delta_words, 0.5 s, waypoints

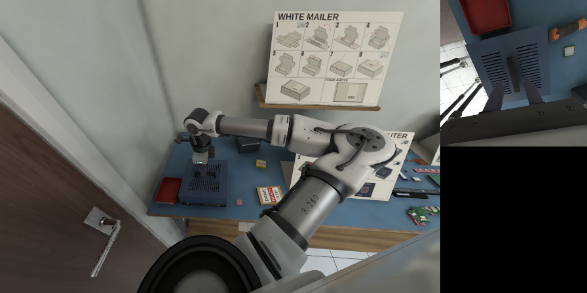R -62 476 356, 1 100 0, 6 0 100, 41. Base. Head -16 45. Camera 622, 0 71 71, 100 0 0

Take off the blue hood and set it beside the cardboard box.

R down 47 tipaway 0 E500500
